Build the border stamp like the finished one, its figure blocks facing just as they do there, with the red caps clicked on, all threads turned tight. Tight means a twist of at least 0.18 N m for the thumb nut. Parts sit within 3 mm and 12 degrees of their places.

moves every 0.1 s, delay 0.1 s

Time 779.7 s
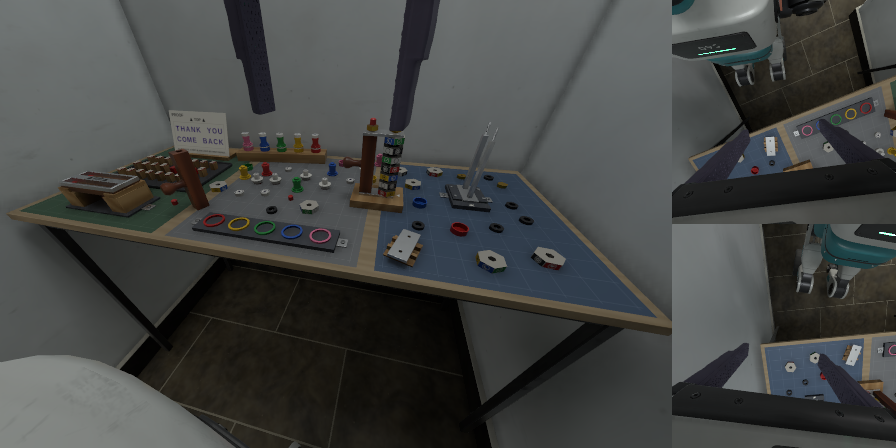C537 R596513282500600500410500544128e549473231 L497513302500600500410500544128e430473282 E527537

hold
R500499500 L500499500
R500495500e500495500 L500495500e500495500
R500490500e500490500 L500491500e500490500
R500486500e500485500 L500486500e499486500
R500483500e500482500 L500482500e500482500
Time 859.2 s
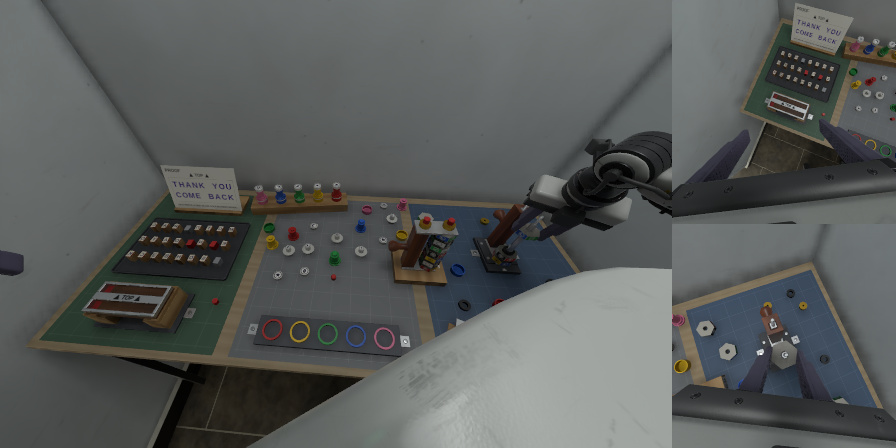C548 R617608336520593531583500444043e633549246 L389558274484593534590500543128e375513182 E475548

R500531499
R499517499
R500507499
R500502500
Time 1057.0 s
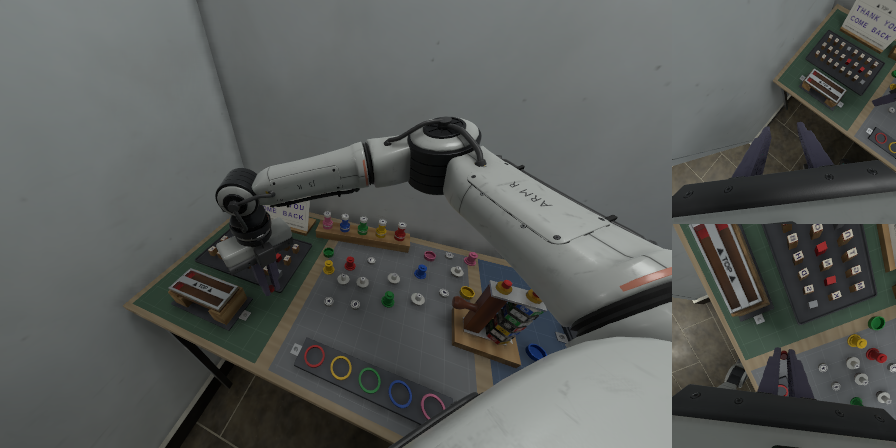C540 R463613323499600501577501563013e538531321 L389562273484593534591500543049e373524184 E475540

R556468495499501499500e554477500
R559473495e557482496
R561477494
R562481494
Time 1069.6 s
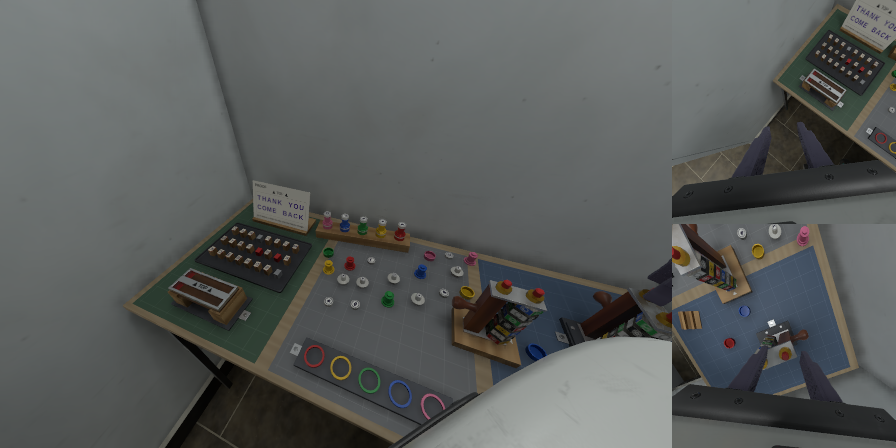C540 R652593309500600500579500562060e633532236 L389562273484593534590500543049e372524184 E475540

R450477514504505503500
R445478516506505504500
R444479516506506505500
R443479516507507506500e501503509
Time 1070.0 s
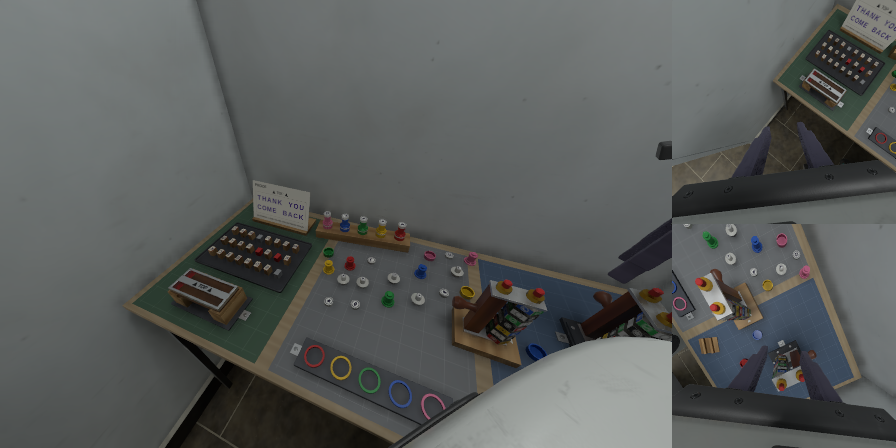C540 R631584315496600507583499556060e633532236 L389562273484593534590500543049e373524184 E475540

R442480516507507505500e502506512
R443480516506506504500
R444482517506505504500
R444484516505505504500
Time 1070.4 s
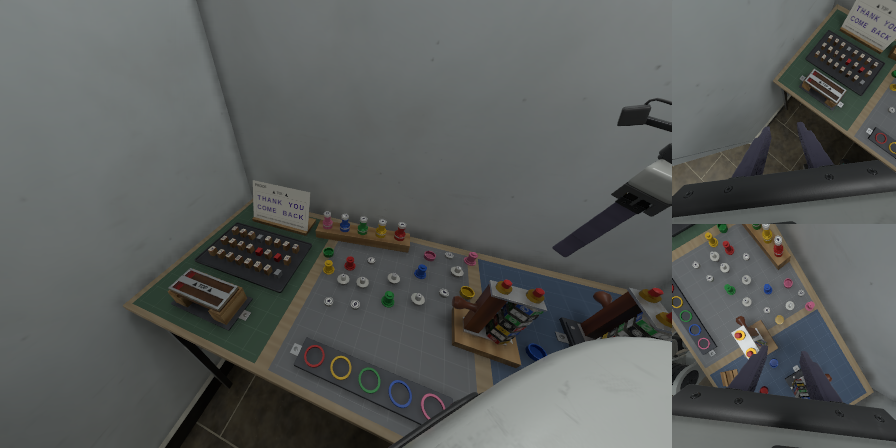C540 R606574322492598518588499547060e634533243 L389562273484593534590500543049e373524184 E475540

R452487513503503503500
R464494510
R479498506
R492499503
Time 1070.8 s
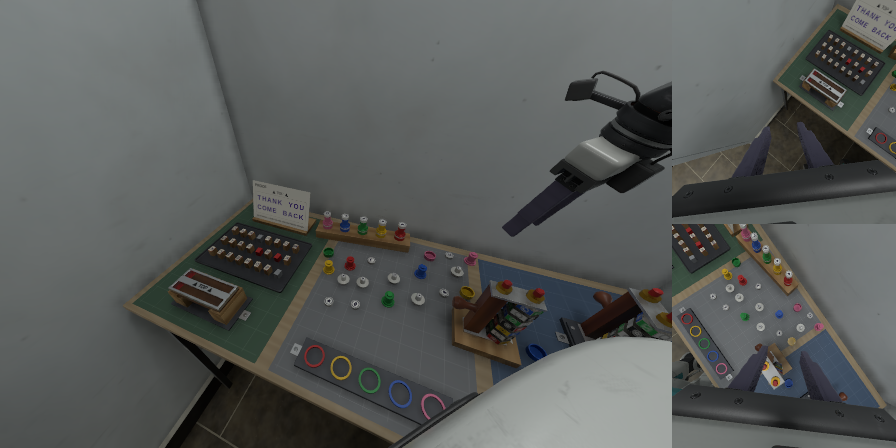C540 R585569327489597523590500543060e634533256 L389562273484593534590500543049e373524184 E475540

hold
R500500500
hold
E492501
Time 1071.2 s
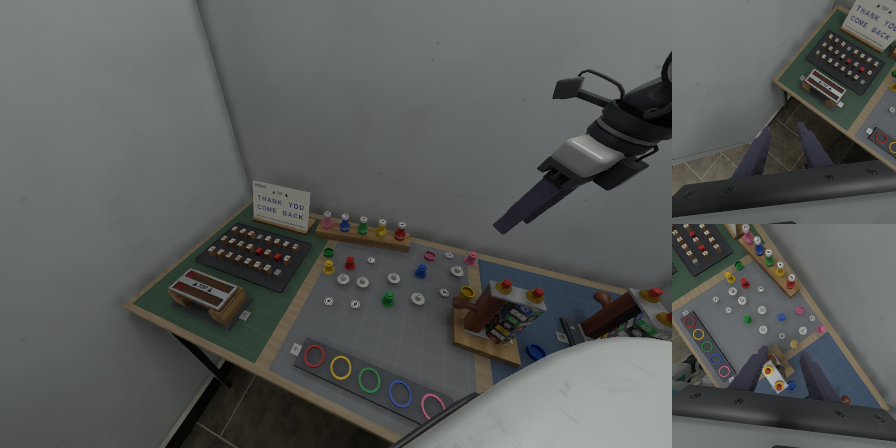C540 R583569328489597523590500543060e633533258 L389562273484593534590500543049e372524184 E475540

E469502
R500500500500501500500 E436503
E406505
E388506
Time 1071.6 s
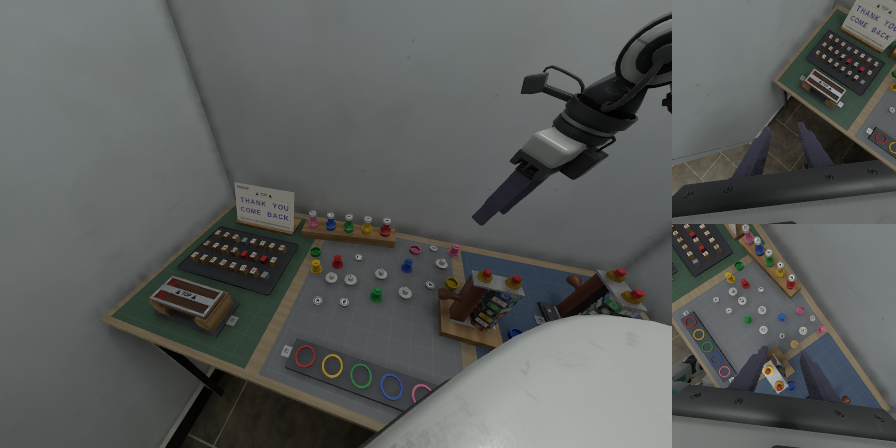C540 R570569337486597522585500553060e629533273 L384562260480593532585500553049e378524170 E468540

E388506
E406504
E438503
hold
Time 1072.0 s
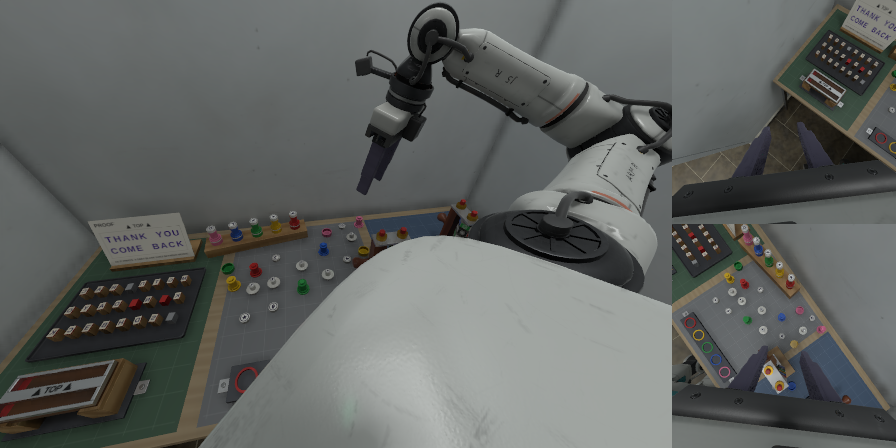C542 R512568357478597513552500585060e593532327 L381561204468593520552500585049e416523121 E441542

hold
hold
hold
hold
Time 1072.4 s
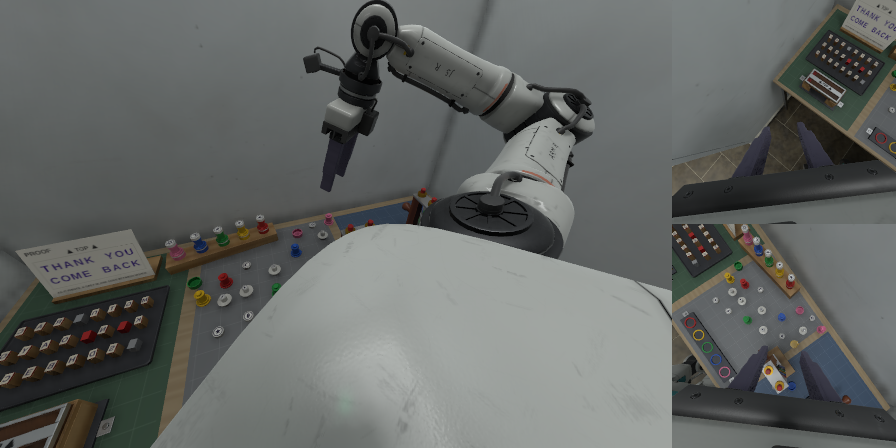C542 R497568357477597511542500591060e581532336 L384561191466593516542500591049e428523112 E435542

hold
hold
hold
hold
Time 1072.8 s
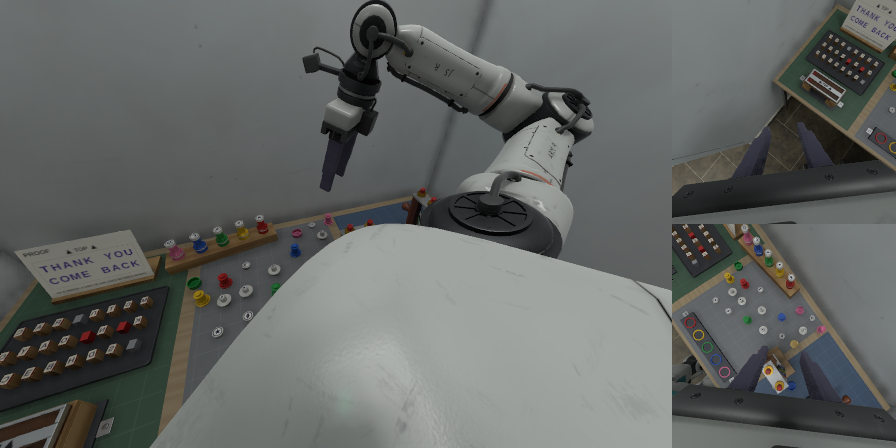C542 R497568357477597511542500591060e581532336 L384561191466593516542500591049e428523112 E435542

hold
hold
hold
hold
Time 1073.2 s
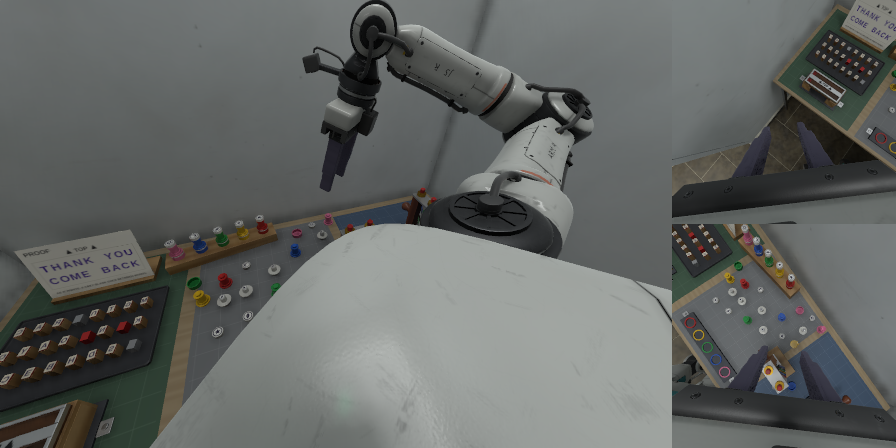C542 R497568357477597511542500591060e581532336 L384561191466593516542500591049e428523112 E435542

done
